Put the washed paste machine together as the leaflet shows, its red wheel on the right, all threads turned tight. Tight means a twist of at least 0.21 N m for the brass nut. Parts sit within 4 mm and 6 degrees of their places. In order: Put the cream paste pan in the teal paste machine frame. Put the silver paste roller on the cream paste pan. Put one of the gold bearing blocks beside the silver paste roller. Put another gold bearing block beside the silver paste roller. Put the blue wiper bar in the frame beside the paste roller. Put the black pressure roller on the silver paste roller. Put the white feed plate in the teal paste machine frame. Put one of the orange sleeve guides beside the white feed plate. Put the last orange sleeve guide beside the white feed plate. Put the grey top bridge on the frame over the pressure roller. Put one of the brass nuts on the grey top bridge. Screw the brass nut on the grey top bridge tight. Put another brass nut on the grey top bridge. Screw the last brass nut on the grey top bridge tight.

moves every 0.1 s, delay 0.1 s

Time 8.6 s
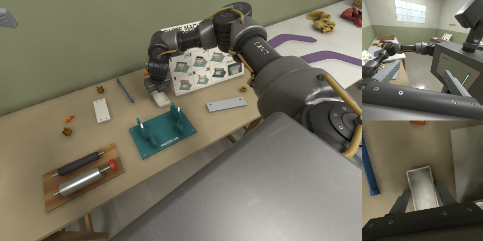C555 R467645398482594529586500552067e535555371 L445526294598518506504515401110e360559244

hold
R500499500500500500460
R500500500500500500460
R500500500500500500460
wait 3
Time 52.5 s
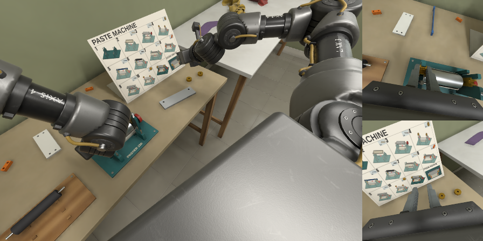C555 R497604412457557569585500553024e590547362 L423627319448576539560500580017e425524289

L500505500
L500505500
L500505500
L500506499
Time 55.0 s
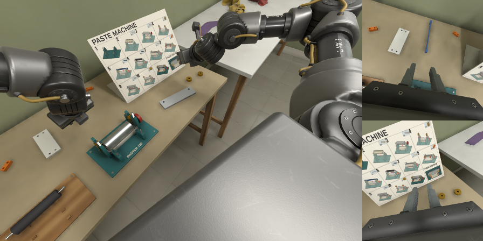C555 R498603412457557569585500553024e591547362 L404614338453582532557500582036e407517280

L465523535497499495500e484540505
L470532529498499496500e491545508
L478539522499499498500e495549507
L487538513500499499500e498543506
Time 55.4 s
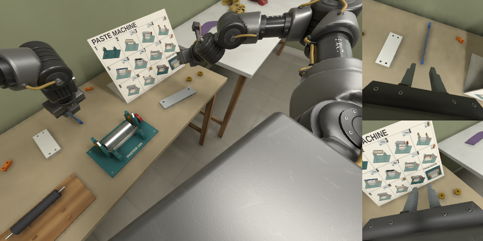C555 R497603412457557569585500553024e591547362 L391622350457586528555500583036e400532282

L495532505
L500519501
L501509499
hold
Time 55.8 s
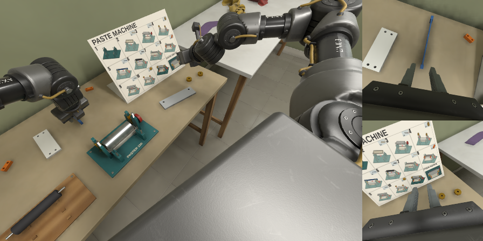C555 R497604412457557569585500553024e591547362 L388635353458586527554500584036e400546284

hold
hold
L500507501
L500515501500500499483
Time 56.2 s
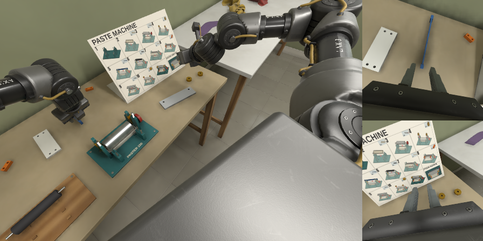C555 R497604412457557569585500553024e591547362 L388636353458586528555500584036e400546284

L501522500
L500524500
L500521500
L499515500
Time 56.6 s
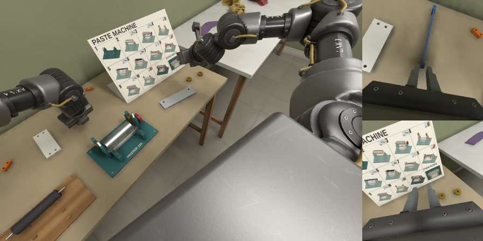C555 R497604412457557569585500553024e591547362 L388645353459587527555500584019e401552284

L500507500
hold
L500500500
L500500500500501500481
hold
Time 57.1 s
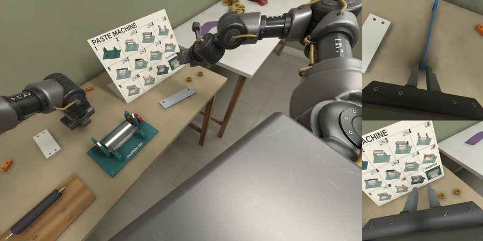C555 R497604412457557569585500553024e590547362 L388648353458587527555500584019e402555284

hold
hold
hold
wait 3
L500489499
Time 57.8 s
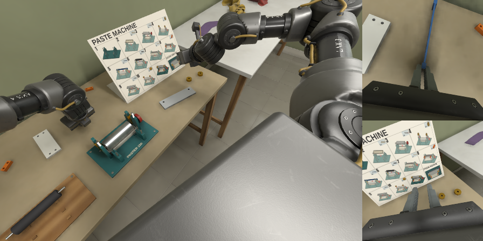C555 R497604412457557569585500553024e591547362 L388648353459587528555500583009e402555284

L501478497500501500500
L507468490500507500500
L513467482499513500500
L515470477500517500500e473462480
